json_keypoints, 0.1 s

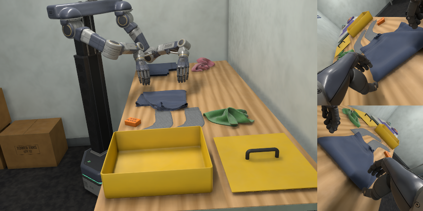R 396 43 88, 11 -8 -99, 81 -57 14, 45, tips 15 17 124, 21 77 125, 4 77 125, -13 78 121, -28 79 110. L 562 179 88, 6 -12 -99, -49 86 -13, 46, tips 15 -16 124, 21 -77 125, 4 -77 125, -12 -78 122, -28 -80 109. Base. Camera 1623 -1227 639, -62 69 -38, 76 64 -8
{"right": {"points": [383.0, 53.0, 206.6, 369.7, 61.9, 83.3, 422.4, 24.5, 92.2], "thumb": [14.6, 16.8, 124.2], "index": [21.0, 77.0, 125.4], "middle": [4.1, 77.2, 125.1], "ring": [-12.8, 77.9, 121.4], "little": [-27.7, 79.5, 109.5]}, "left": {"points": [554.0, 192.9, 207.3, 545.7, 207.2, 84.0, 577.9, 150.1, 92.9], "thumb": [14.9, -16.3, 124.4], "index": [21.2, -77.3, 125.3], "middle": [4.0, -77.5, 125.4], "ring": [-12.4, -77.6, 121.9], "little": [-27.6, -79.7, 109.4]}, "base": [0.0, 0.0, 0.000]}

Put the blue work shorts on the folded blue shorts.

{"right": {"points": [385.5, 52.1, 184.6, 374.8, 59.1, 60.9, 427.5, 21.6, 71.6], "thumb": [14.7, 16.6, 124.2], "index": [21.0, 77.1, 125.4], "ring": [-12.7, 78.0, 121.4], "little": [-27.7, 79.7, 109.5]}, "left": {"points": [554.0, 188.6, 184.9, 548.0, 199.5, 61.0, 580.2, 142.5, 72.3], "thumb": [15.0, -16.0, 124.4], "index": [21.1, -77.4, 125.3], "middle": [4.0, -77.6, 125.3], "ring": [-12.4, -77.8, 121.9], "little": [-27.5, -79.5, 109.4]}, "base": [0.1, -0.2, 0.000]}
